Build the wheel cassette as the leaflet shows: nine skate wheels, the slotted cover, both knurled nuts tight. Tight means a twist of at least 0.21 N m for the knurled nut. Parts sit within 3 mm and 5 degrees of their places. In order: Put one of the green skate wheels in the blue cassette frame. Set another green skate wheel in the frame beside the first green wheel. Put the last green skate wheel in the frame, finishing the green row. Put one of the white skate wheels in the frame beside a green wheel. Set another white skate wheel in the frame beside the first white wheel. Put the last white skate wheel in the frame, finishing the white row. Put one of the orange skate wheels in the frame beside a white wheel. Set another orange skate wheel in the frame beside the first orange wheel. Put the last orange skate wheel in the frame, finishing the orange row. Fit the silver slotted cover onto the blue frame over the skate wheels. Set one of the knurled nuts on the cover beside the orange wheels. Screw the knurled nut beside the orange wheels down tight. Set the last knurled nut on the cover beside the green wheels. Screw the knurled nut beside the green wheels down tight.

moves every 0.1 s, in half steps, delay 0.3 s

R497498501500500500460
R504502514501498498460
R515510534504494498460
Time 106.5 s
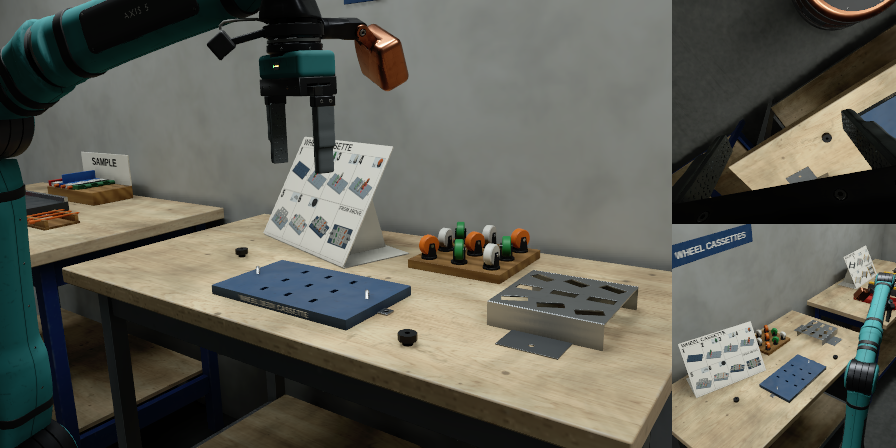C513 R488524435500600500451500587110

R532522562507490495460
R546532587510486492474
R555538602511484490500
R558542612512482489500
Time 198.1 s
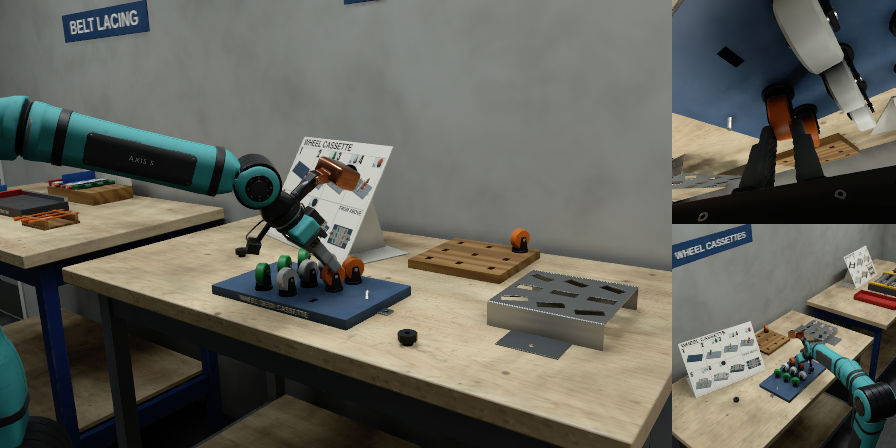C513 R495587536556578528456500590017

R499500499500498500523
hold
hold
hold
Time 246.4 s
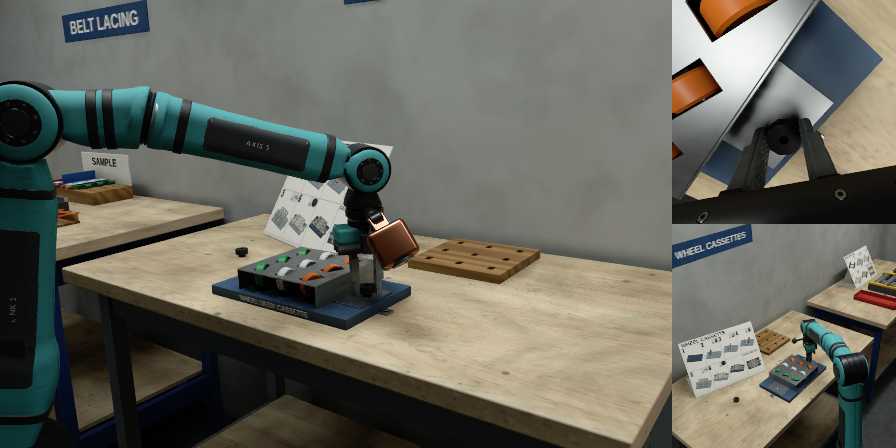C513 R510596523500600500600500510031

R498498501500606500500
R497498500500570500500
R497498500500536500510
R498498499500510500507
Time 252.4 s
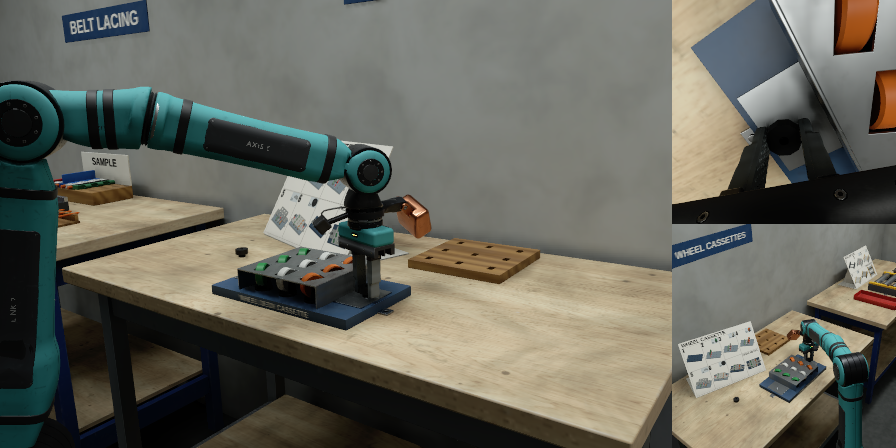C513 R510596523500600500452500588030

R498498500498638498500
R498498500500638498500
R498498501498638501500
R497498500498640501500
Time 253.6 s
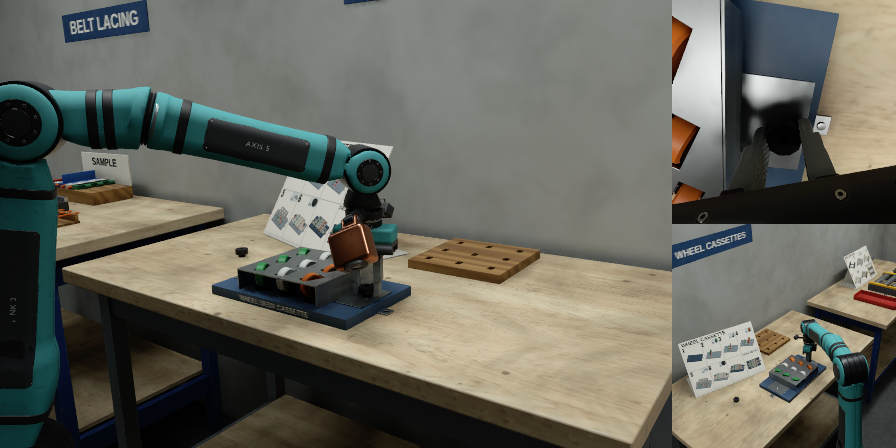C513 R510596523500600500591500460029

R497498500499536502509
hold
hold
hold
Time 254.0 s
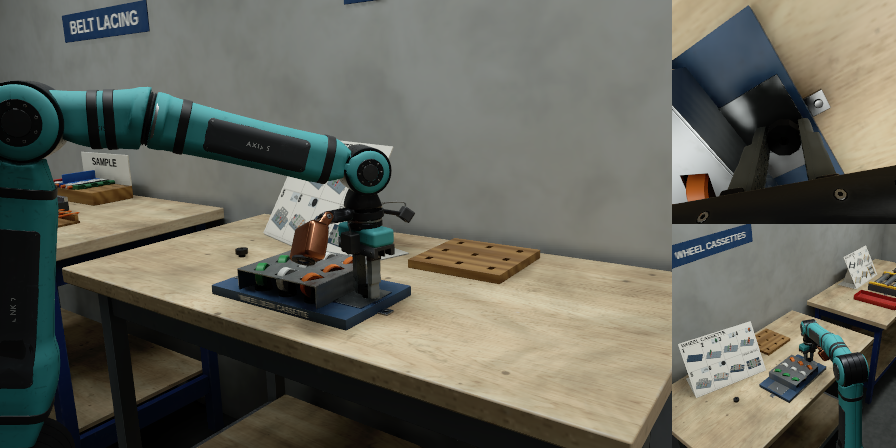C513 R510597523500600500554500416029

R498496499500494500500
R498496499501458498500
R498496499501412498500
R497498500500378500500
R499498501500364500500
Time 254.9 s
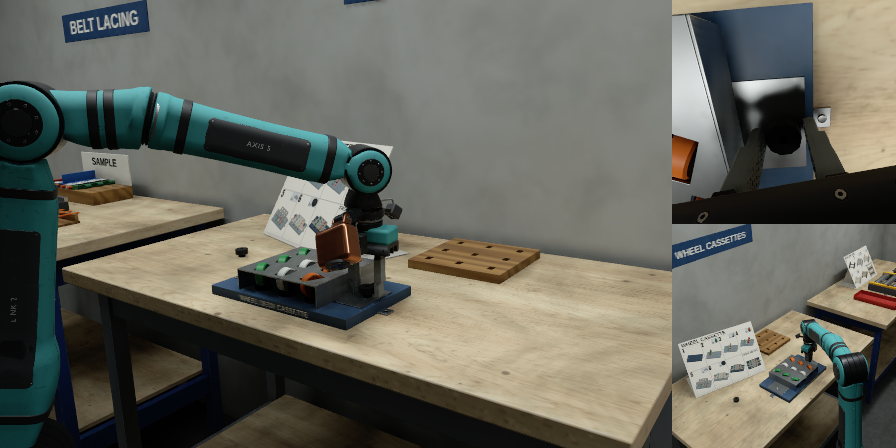C513 R510596523500600500592500460038

R498498500500362498500
R497496501500362500500
R497496500500362500500
R497496500501362499500
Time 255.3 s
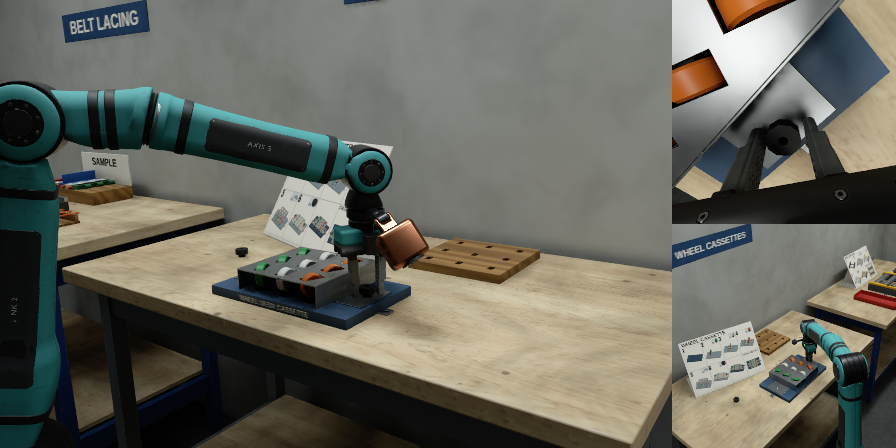C513 R510597523500600500592500540038

R497498499502362499500
R497498499502362499500
R498498500500362500500
R498498500500362500500
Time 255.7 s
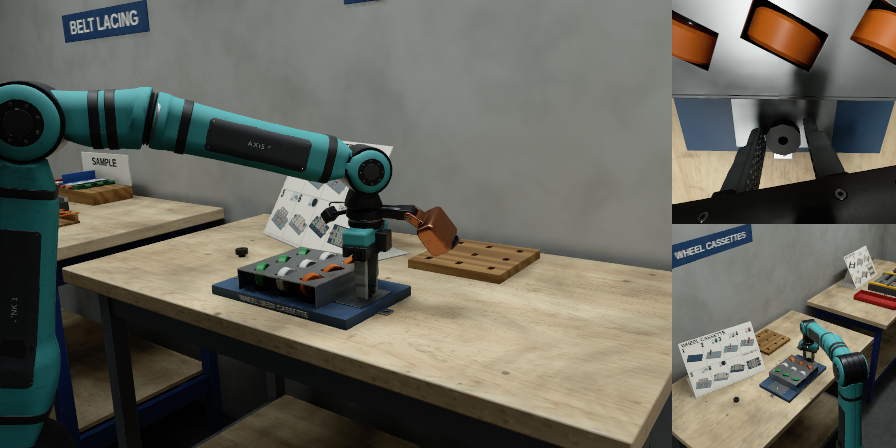C513 R510596523500600499532501595038

R498498499500362500500
R498498499502362501500
R497496500502362501500
R498496501501362502500
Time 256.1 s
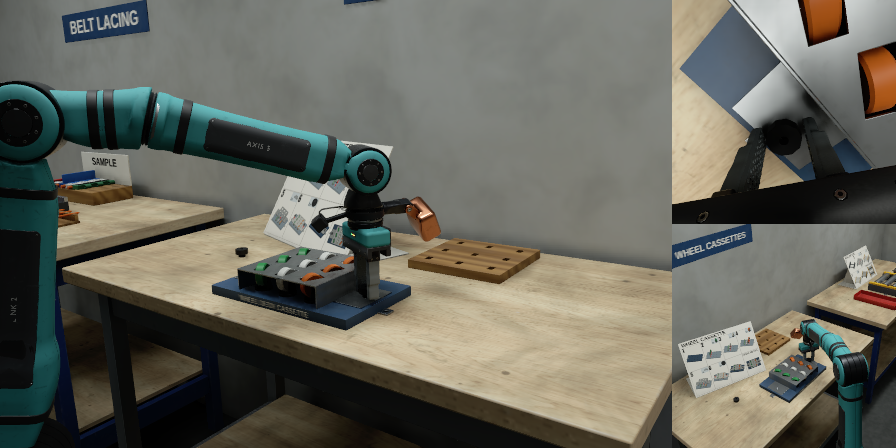C513 R510597523500600499452501588038

R498496501500362500500
R498498500500362500500
R498498500500360500500
R498498500500360500500
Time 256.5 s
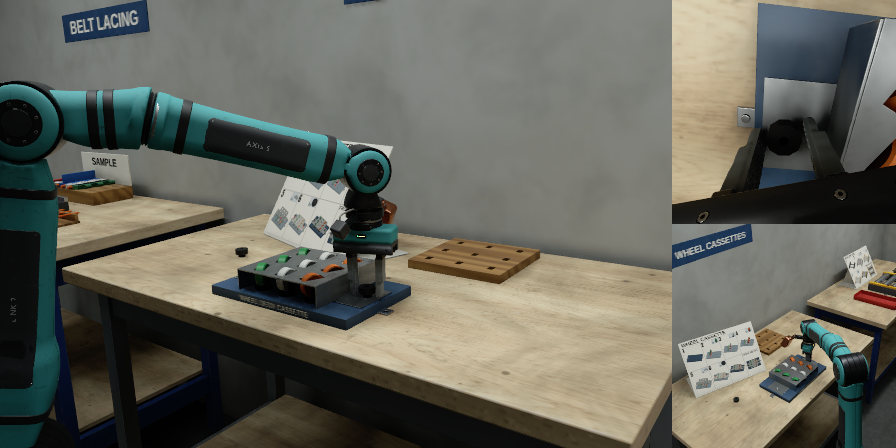C513 R510596523500600500403500524038

R498498499500362500500
R498498499500364500500
R497498500499376501500
R498498501498394501500
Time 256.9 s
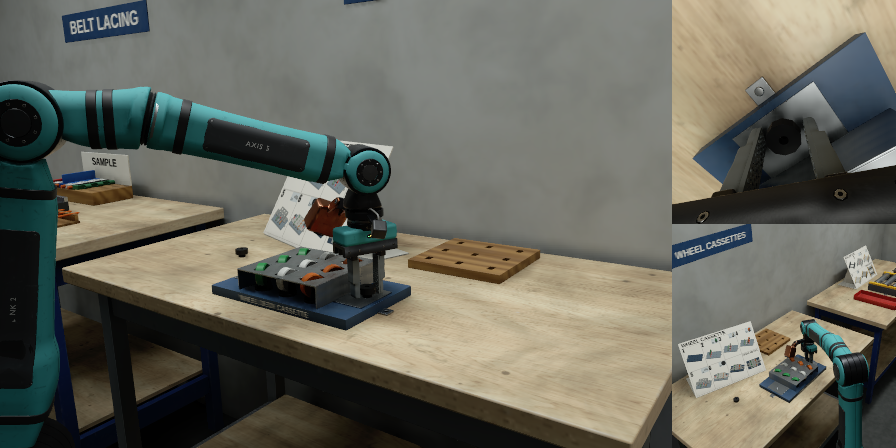C513 R510596523500600500417500444038

R498498501498430501500
hold
R498496500500490500500
hold
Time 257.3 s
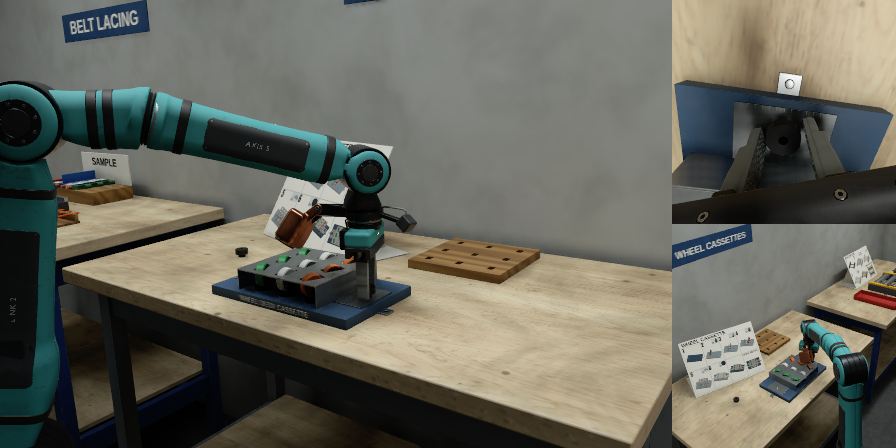C513 R510597523500600500478500403038

hold
R498498500500502500489
hold
R498498500500506500500
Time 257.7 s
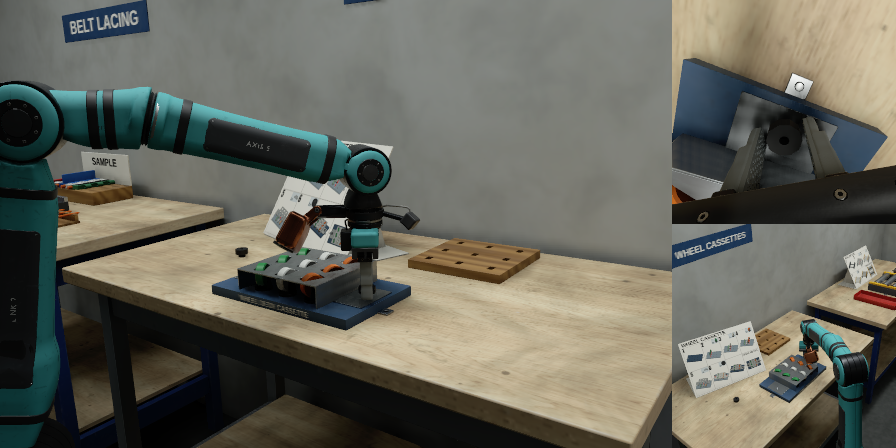C513 R510596523500600500493500400038

R498498500500542500500
R498498500500586500496
R498498500500622500500
R498498501500634500500
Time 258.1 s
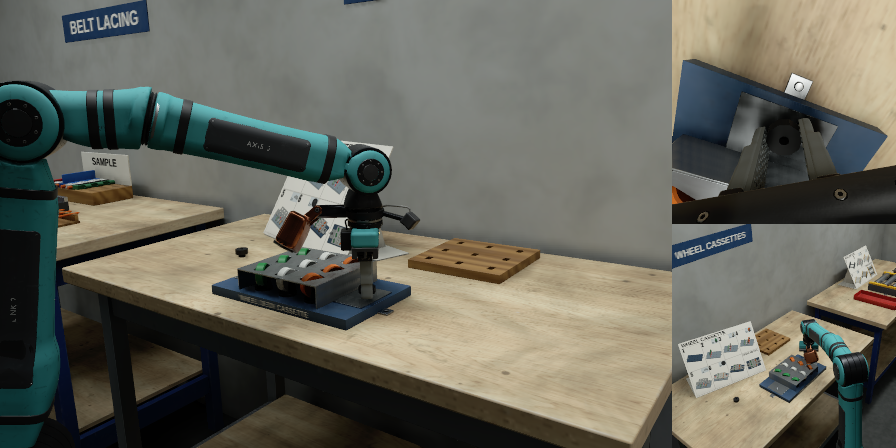C513 R510596523500600500492500400030

R498498501500638500500
R497498500502638499500
R497498500501638498500
R497498501501638498500
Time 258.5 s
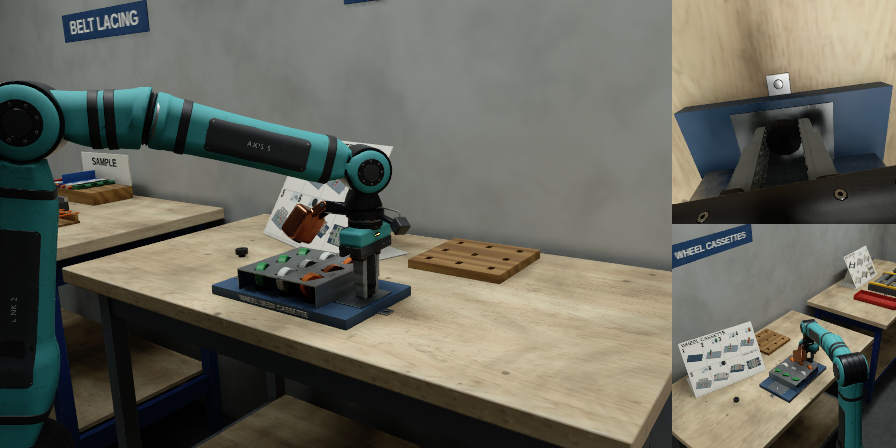C513 R510596523500600500437500422030

R498498499501638498500
R498498500500638498500
R498498500500638498500
R498498501499638498500
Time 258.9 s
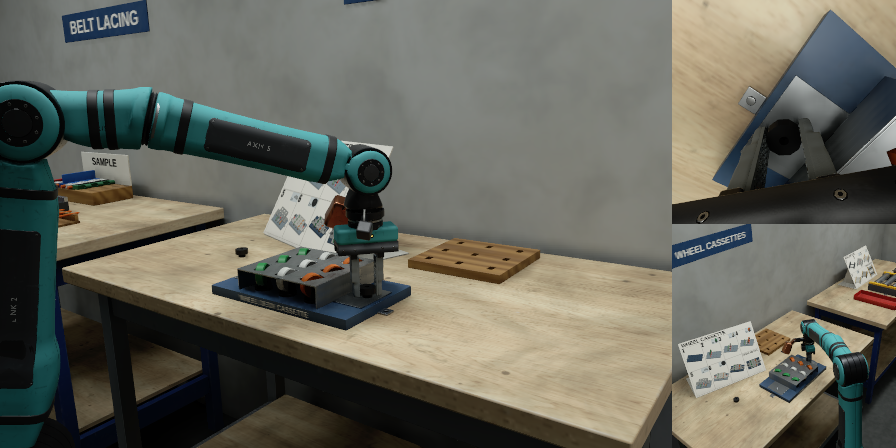C513 R510596523500600500400500493030

R498498501499640498500
R499498501500640500500
R498498499500638500500
R498498499500638500500
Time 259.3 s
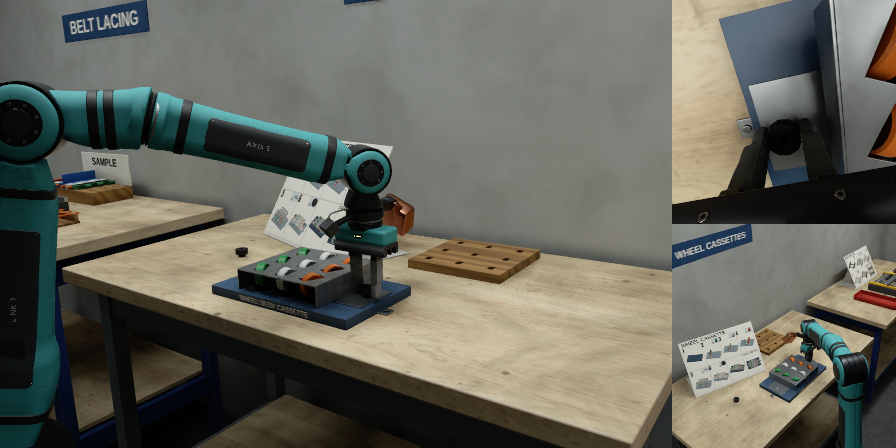C513 R510597523500600500427500569030

R498498500498638500500
R498498500498638500500
R498498500498638500500
R498498501498638501500
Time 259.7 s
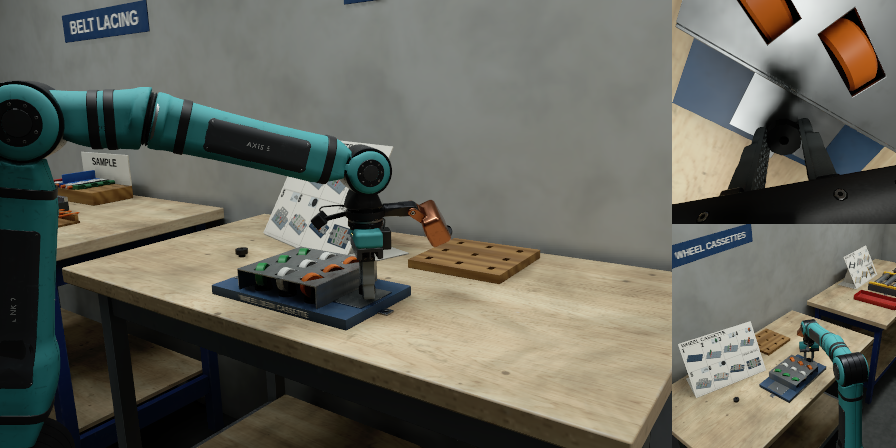C513 R510597523500600501502499600029

R497498500498640501500
R497498500499638501500
R497498501499638502500
R498498499499638502500
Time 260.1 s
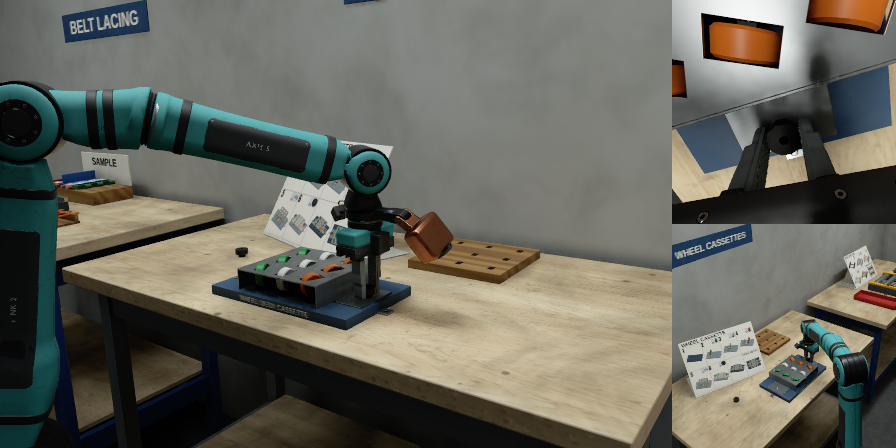C513 R510597523500600500575500566029

R498498500500640500500
R498498500500638500500
R498498501500624500500
R498498501499606503500
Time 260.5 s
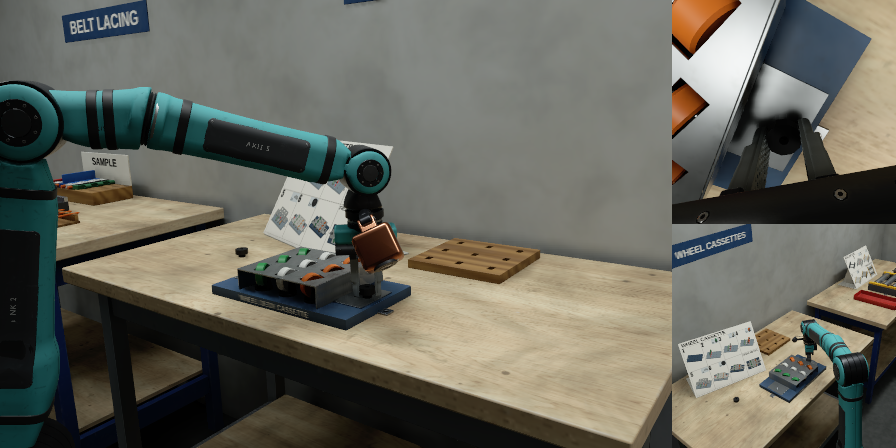C513 R510597523500600500599500490029

R498498501500570503500
R497498500500536500509
R497498501500510500500
hold
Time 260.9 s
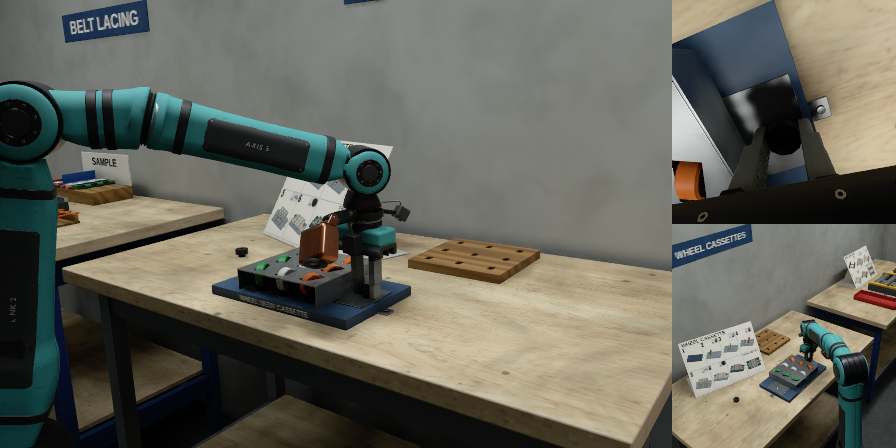C513 R510597523500600500565500424029

hold
R498498499500494500500
R498498499500458500500
R498498499500414500500
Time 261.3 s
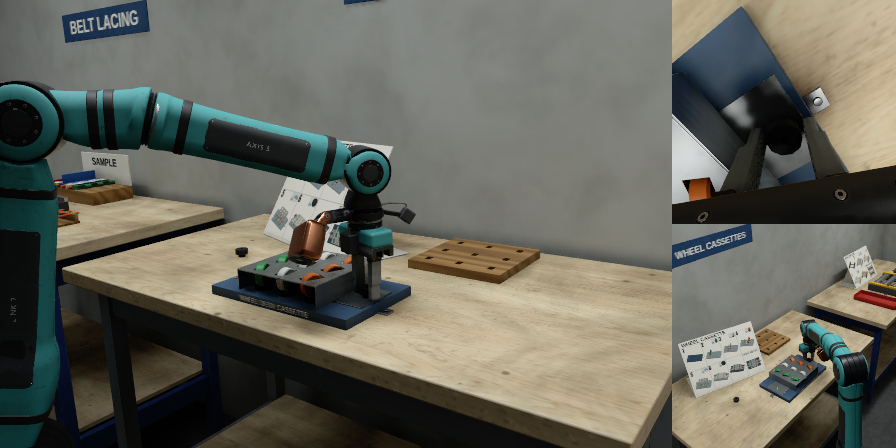C513 R510597523500600500552500415038

R497498501500378500500
R499496501500364500500
R498496501500360500500
R498496501500360500500
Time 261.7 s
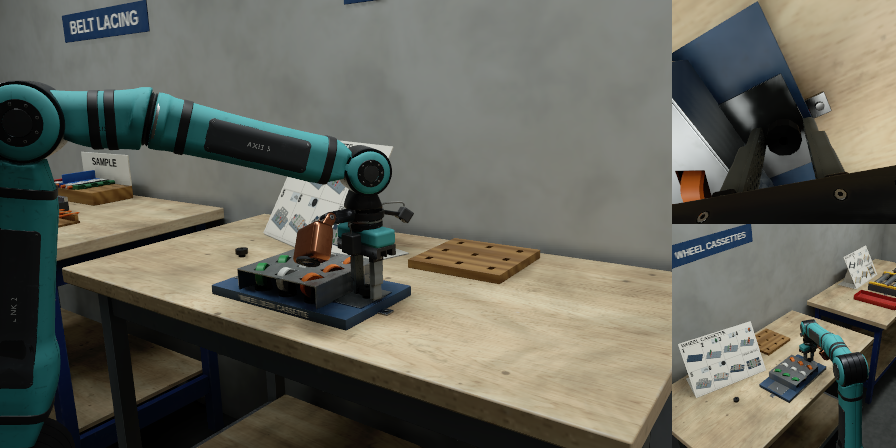C513 R510597523500600500568500427038

R498498498500362500500
R498498500502362498500
R498498500500362498500
R497498501501362498500
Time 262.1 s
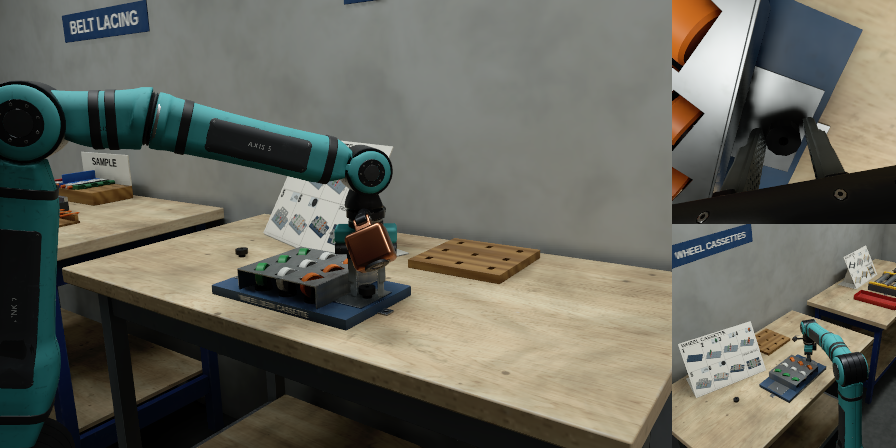C513 R510597523499600500600501500038

R497498500500362500500
R497498500500362500500
R497498499502362499500
R497496499502362499500
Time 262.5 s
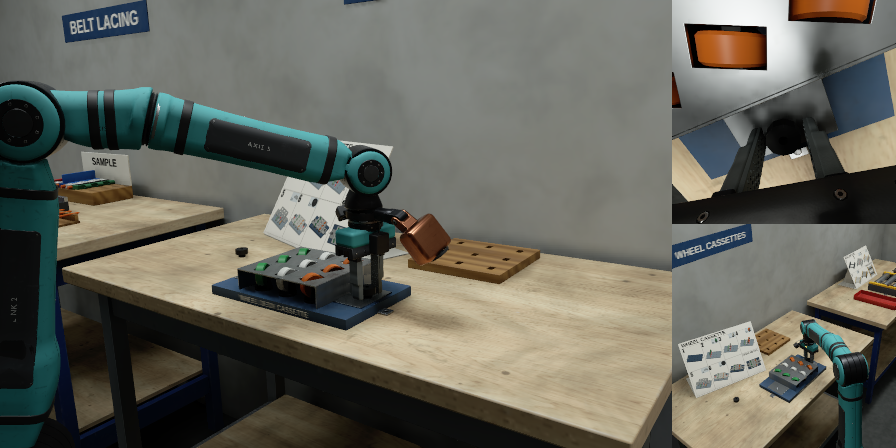C513 R510597523500600500568500574038

R498496500502362500500
R500496500500362500500
R498498499500362500500
R498498499500362500500
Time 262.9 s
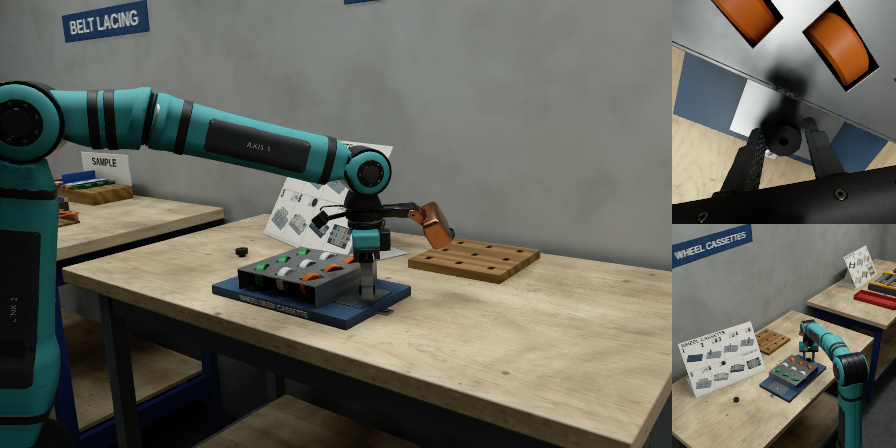C513 R510597523500600500492500600038

R497498500502362501500
R498498501501362502500
R498498501501362502500
R498498500500362500500
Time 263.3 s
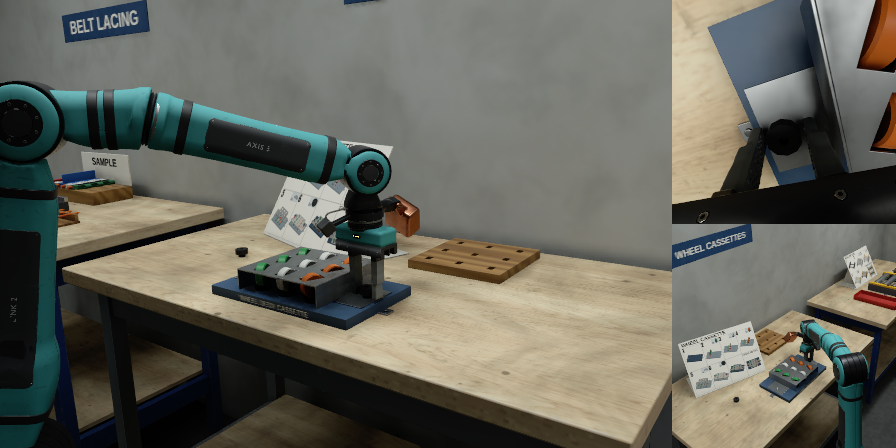C513 R510597523500600499421500561038

R498496500500362500500
R498496500500362500500
R498496499500362500500
R498498499500362500500
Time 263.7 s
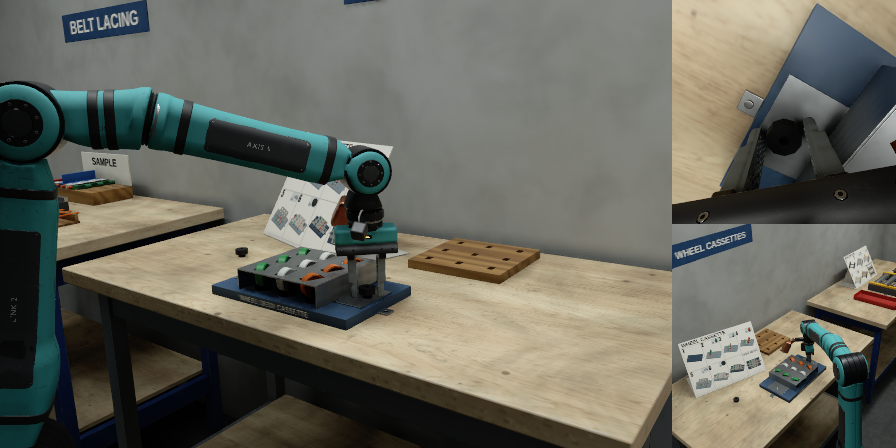C513 R510597523500600500401500483038

R497498500500376500500
R498498501498394501500
R498498501498430501500
hold
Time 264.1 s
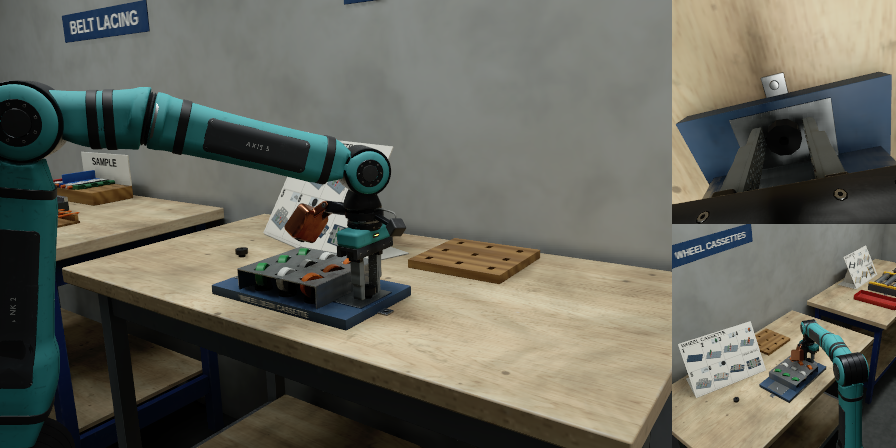C513 R510597523500600500446500416038

R498498500500490500500
hold
hold
R498498500500500500486
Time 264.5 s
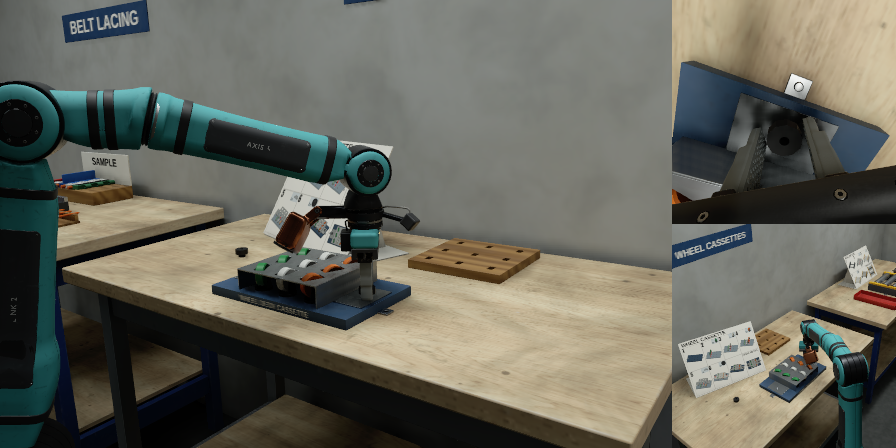C513 R510597523500600500492500400038

hold
hold
hold
R498496500500506500500
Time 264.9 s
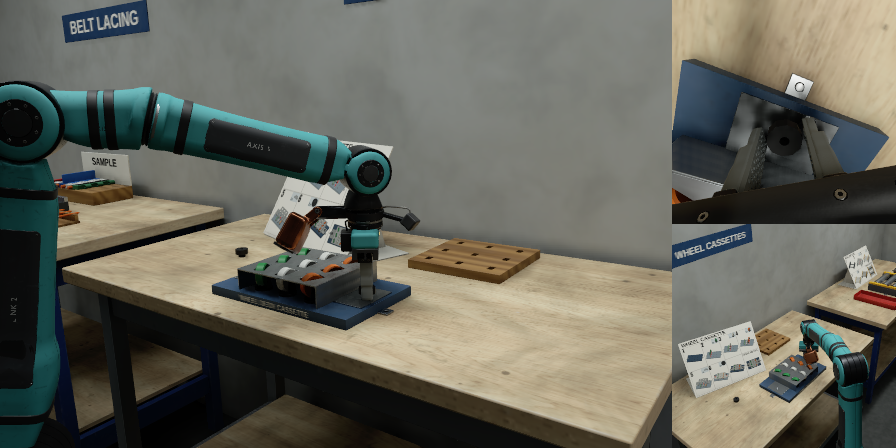C513 R510597523500600500493500400030

R498496500500542500492
R498496500500586500500
R498496500500622500500
R498496501500634500500
R498496501500636500500
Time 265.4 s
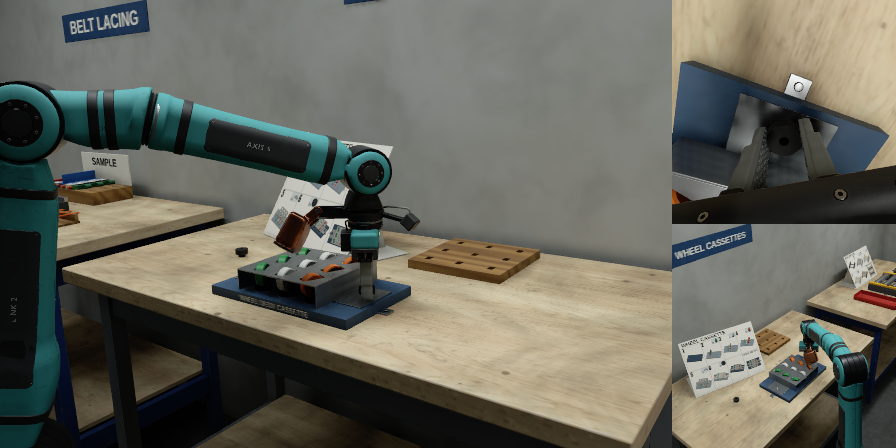C513 R510597523500600500487500401030

R497496500500636500500
R497496500500638500500
R497496501501638498500
R498496499501638498500
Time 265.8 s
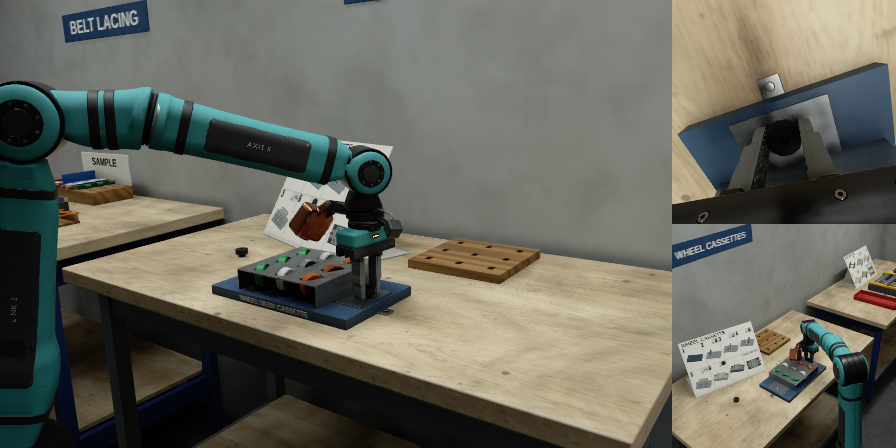C513 R510597523500600500423500436030

R498496500500638498500
R498496500500638498500
R498496501500638500500
R498496501499636498500
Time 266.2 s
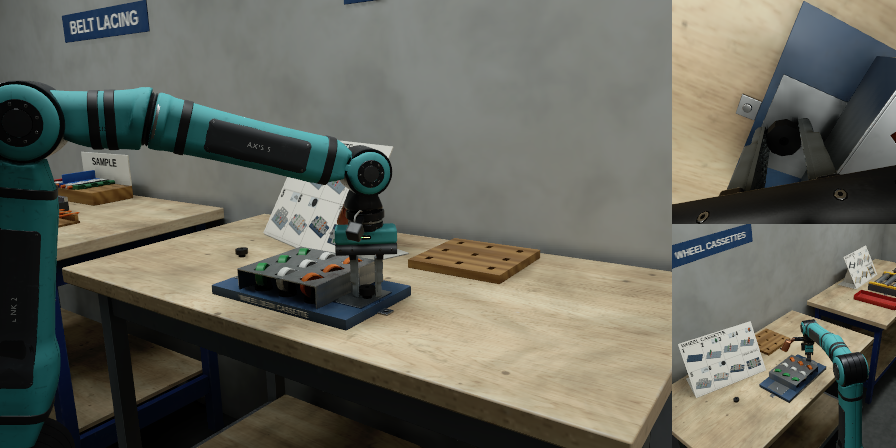C513 R510597523500600500401500513030

R499496501499636499500
R498496499498636499500
R498496499500636500504
R498496500500624500500
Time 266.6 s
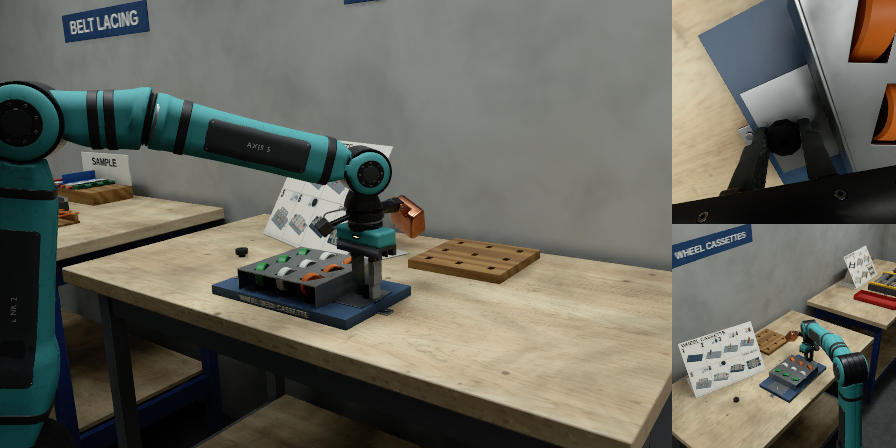C513 R510597523500600500442499582030

R498496500500608500500
R498496500500584500500
R498496501500564500500
R498496501500552500500
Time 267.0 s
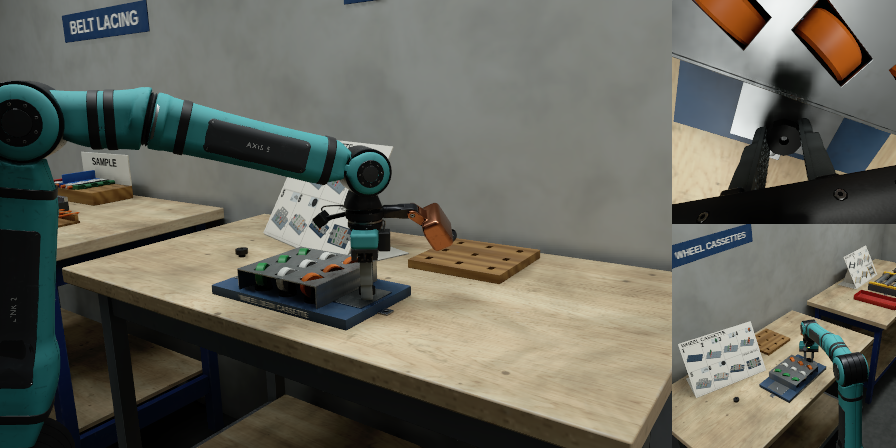C513 R510597523500600500518500598029

R497496499500546500500
R497496500500548500500
R497496500500546500500
R497498500500490500500
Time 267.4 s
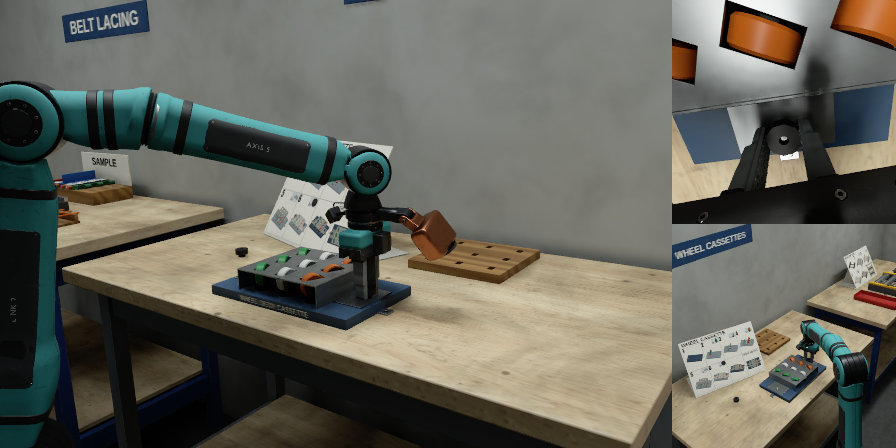C513 R510597523500600500559500581029

hold
hold
hold
hold
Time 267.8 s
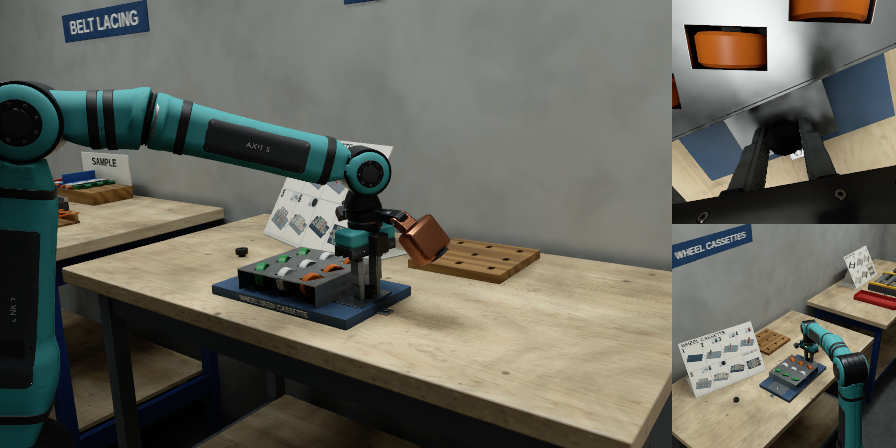C513 R510597523500600500574500567030

R497498500500496500510
R497498500500498500509
hold
hold
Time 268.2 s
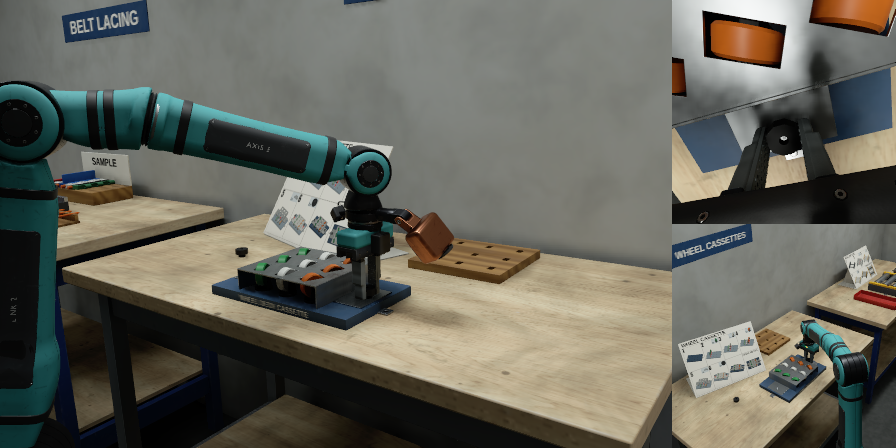C513 R510597523500600500566500575029

hold
hold
R498496501500498500486
hold
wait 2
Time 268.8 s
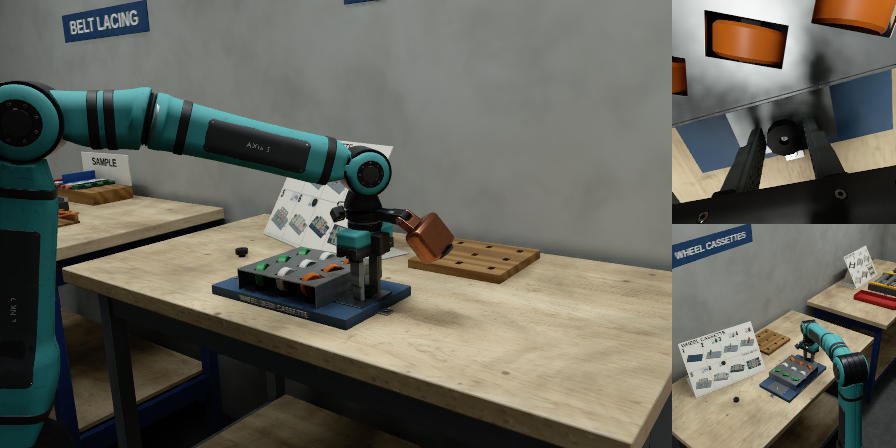C513 R510597523500600500566500575038

R497496500500502500493
R497496500500508500504
R497496500500510500500
R497496500500510500500
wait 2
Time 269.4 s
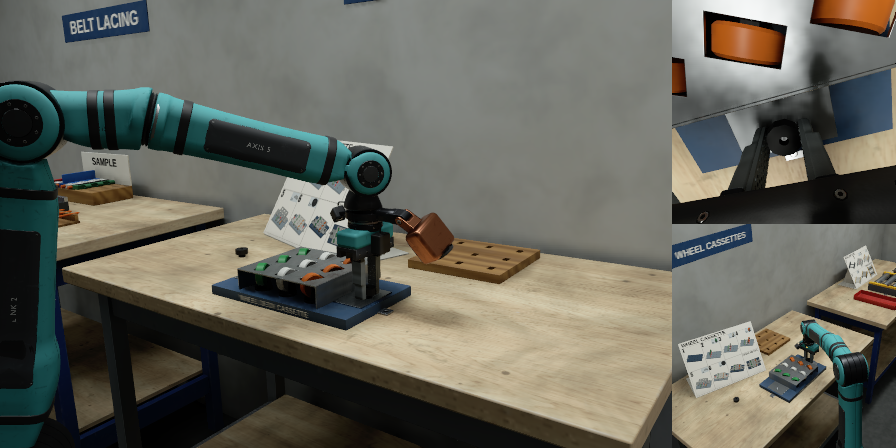C513 R510597523500600500567500575029

hold
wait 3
R499496499499502499510
R499496499499502499509
hold
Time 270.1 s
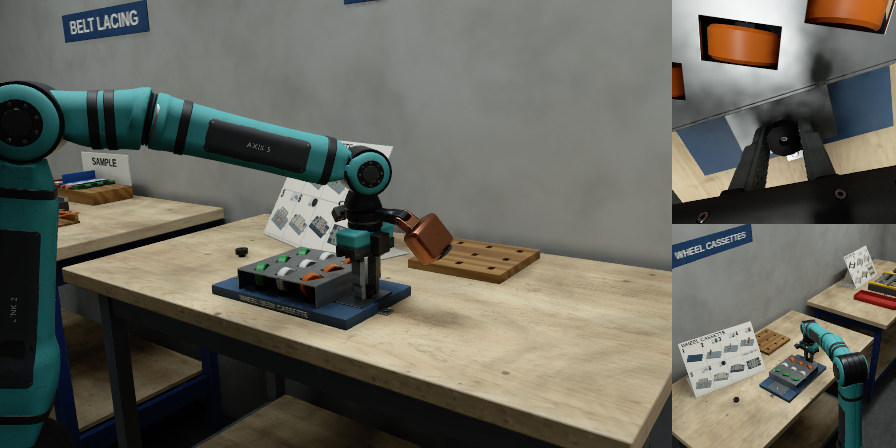C513 R510597523500600500568500573029

R499498501
hold
hold
hold
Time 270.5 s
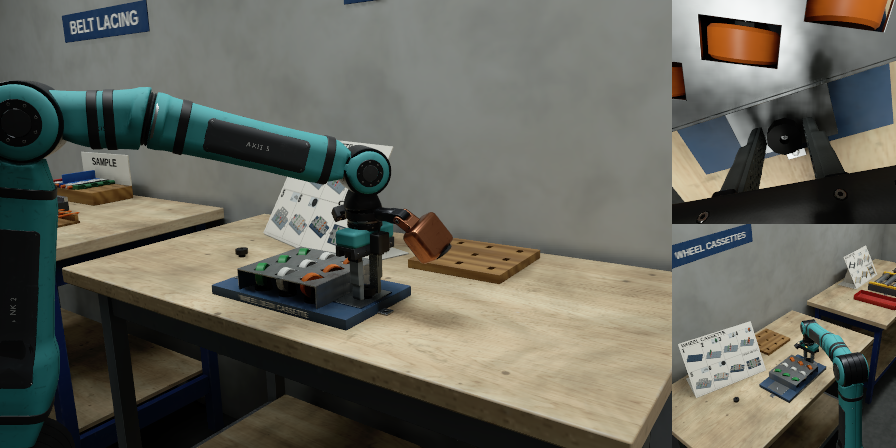C513 R510597523500600500569500572038

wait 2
R497474500
R496448501501498499510
R488420511502486496500
R478414526502472490500
R460434551502462487500
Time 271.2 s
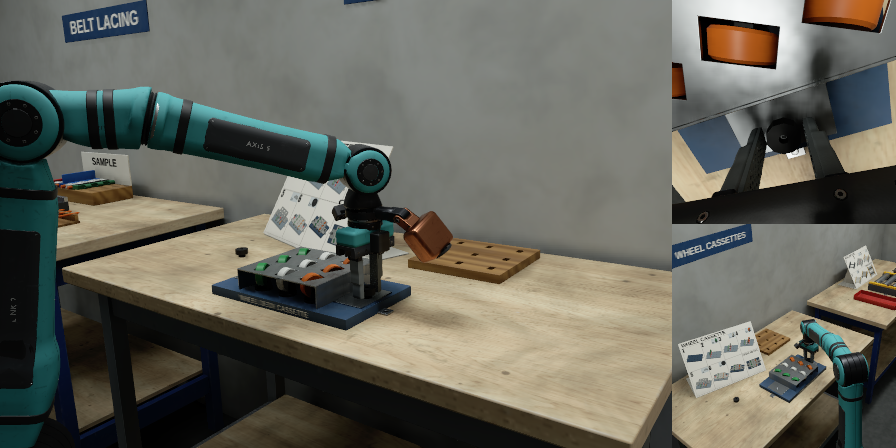C513 R510595523500600500569500572040

R444462570503458485500
R432486583503456483500
R428496589504454483500
R427500589503454483500
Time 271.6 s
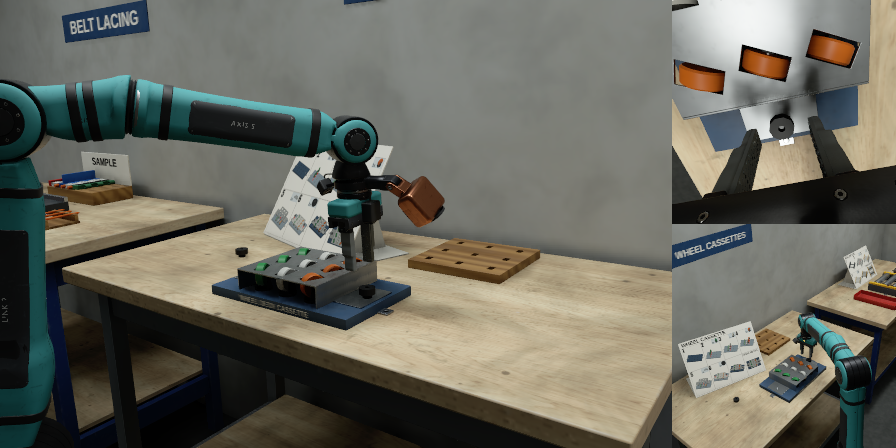C513 R506583528506600501557496582048

R429500590504456483500
R428502590503456484500
R428500589505456485500
R427500590504454485500
